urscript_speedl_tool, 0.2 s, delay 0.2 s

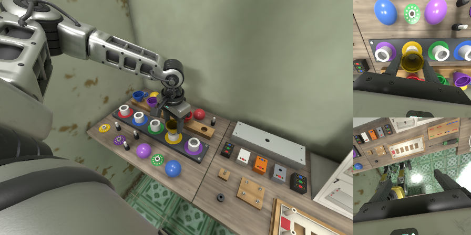R 378 100 -59, 0 100 0, 84 0 -55, 110. L -12 400 349, 0 100 0, -70 0 72, 54. Base. Head 33 46. Camera 1311, 0 72 70, 100 0 0

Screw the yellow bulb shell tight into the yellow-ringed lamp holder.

speedl(in_tool([0.000, 0.000, 0.000, 0.00, 0.00, 0.00]), a=5) # right
rq_move(0) # right
speedl(in_tool([0.000, 0.000, 0.000, 0.00, -0.01, 2.27]), a=5) # left
rq_move(138) # left
set_base([0.000, 0.000, 0.00])
set_head([0.00, 0.00])
